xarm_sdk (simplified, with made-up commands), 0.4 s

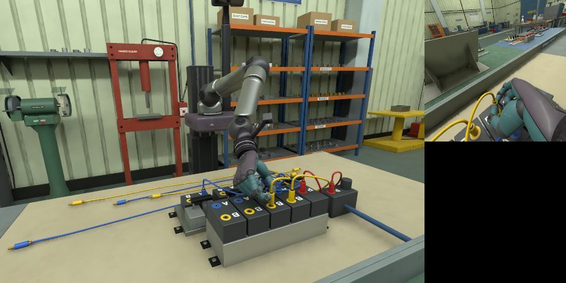R 799 -132 945, 62 35 -70, 52 -85 4, 0, tips 21 38 105, 18 61 109, 7 45 63, -10 43 55, -22 42 51. Base. Camera 1193 -436 1212, -90 35 -25, 37 93 -3
arm.set_servo_cartesian([799.2, -132.2, 944.7, 177.0, -45.1, 33.4])
arm.set_gripper_position(0)
arm.move_thumb(21.2, 38.2, 105.4)
arm.move_index(17.8, 61.0, 109.0)
arm.move_middle(6.6, 45.4, 62.8)
arm.move_ring(-10.1, 43.5, 55.3)
arm.move_little(-21.8, 41.6, 50.7)
base.move(0.0, 0.0, 0.0)

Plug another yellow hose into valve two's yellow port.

arm.set_servo_cartesian([799.0, -130.9, 933.1, 177.2, -45.2, 33.4])
arm.move_thumb(22.9, 65.8, 81.3)
arm.move_index(26.2, 29.1, 82.5)
arm.move_ring(-10.3, 43.7, 55.0)
arm.move_little(-21.3, 41.5, 51.0)
base.move(0.1, 0.1, 0.0)
